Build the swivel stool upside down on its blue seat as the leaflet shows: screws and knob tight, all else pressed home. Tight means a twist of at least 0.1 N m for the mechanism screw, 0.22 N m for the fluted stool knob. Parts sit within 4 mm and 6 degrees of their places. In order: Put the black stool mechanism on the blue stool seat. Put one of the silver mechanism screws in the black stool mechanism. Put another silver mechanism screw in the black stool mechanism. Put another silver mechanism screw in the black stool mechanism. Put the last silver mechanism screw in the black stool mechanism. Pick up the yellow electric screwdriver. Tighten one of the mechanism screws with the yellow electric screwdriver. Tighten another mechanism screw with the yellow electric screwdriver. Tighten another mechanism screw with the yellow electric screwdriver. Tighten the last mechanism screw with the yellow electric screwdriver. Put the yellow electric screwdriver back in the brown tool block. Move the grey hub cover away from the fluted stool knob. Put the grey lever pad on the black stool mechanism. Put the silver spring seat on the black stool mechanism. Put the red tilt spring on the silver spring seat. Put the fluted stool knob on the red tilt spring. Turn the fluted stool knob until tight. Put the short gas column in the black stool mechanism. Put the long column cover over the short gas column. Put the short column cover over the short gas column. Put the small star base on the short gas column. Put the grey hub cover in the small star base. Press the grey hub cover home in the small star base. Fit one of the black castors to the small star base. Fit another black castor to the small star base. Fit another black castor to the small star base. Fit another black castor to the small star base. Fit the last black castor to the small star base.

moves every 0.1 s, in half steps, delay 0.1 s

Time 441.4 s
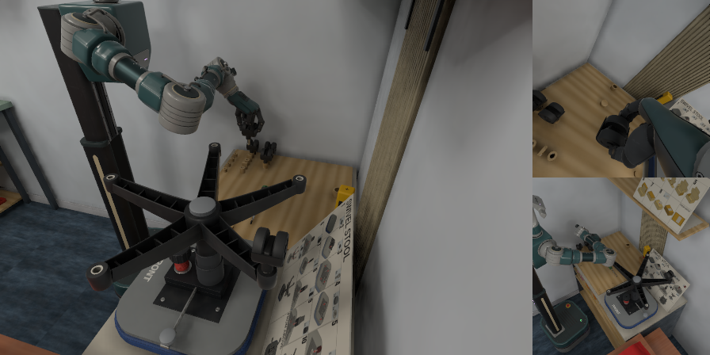C534 R487611491500600500597500474039t515519624i524573625m507574625r490542556l478541551e451564417

R507434415
R507434415
R508434413499502501500
R508436413e442450432
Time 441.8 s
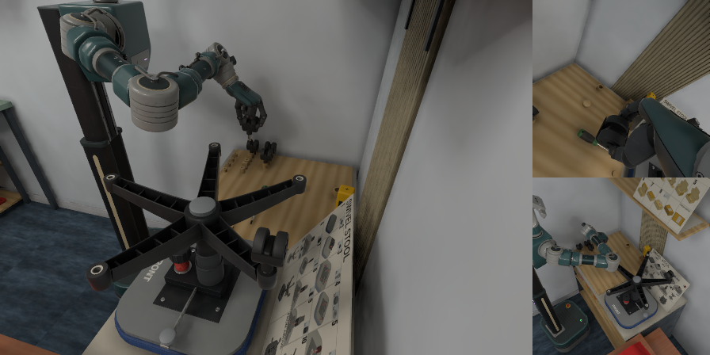C534 R489599475500600500597500474039t515519624i524573625m507574625r490542556l478541551e442555401

R504438412
R498442409500500500500
R493446405
R487454403
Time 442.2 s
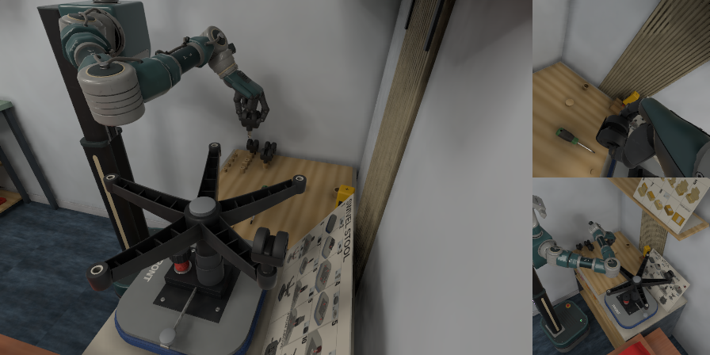C534 R490585452499600500596500474039t515519624i524573625m507574625r490542556l478541551e428546388

R480462402
R476468401t505540485m499479493r500501500
R470474401
R466482400
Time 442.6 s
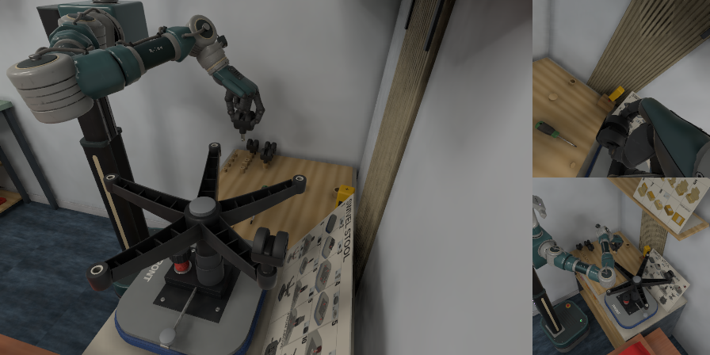C534 R486577431499600500596500474039t515519624i524574625m506574625r490543556l478541551e408540378

R460490400
R458492400
R458492400
R458492400500502500500
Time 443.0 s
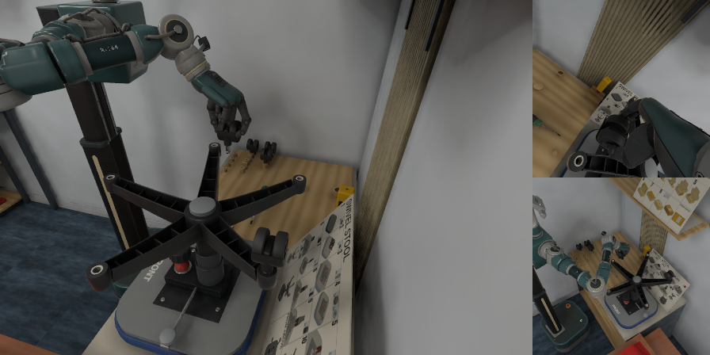C534 R478575409499600500596501474039t516519624i524574625m506574625r490543556l478541551e385536374

R458494400
R458494400e418486510
R458494400e431492514
R458492403e441490515
